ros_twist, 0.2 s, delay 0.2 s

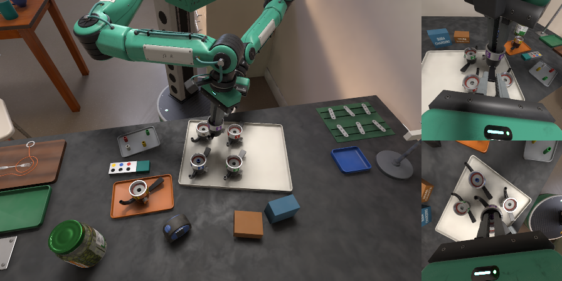R 600 -493 149, -2 -13 -99, -99 14 1, 11. L 574 -427 117, 31 -82 -49, -93 -36 0, 17. Camera 902 -853 655, -41 46 -79, 74 67 0

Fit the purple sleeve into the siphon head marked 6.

right_twist: {linear: {x: -0.004, y: 0.002, z: 0.004}, angular: {x: 0.00, y: 0.01, z: 0.00}}
right_gripper: {position: 0.026}
left_twist: {linear: {x: 0.000, y: 0.000, z: 0.000}, angular: {x: 0.00, y: 0.00, z: 0.00}}
left_gripper: {position: 0.000}
